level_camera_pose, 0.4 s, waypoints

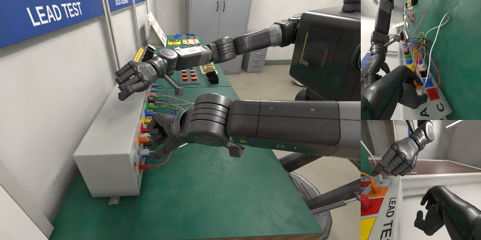R -167 228 434, -78 40 -49, 25 -51 -82, 6, tips 17 32 106, 18 62 108, 6 43 74, -10 40 66, -21 39 59. L -71 335 355, -64 76 -3, 4 0 -100, 12, tips 15 -28 124, 15 -66 126, 6 -43 74, -10 -40 66, -22 -39 60. Base. Camera 431, -1 56 83, 100 2 0
R458557359422540451525449418006t500500500i500500500m500500500r500500500l500500500 L482584339436576497504500400012t500500500i500500500m500500500r500500500l500500500 B500500500

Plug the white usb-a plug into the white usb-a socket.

Rt500499500 L482583338436576497504500400000t500492500i501512500
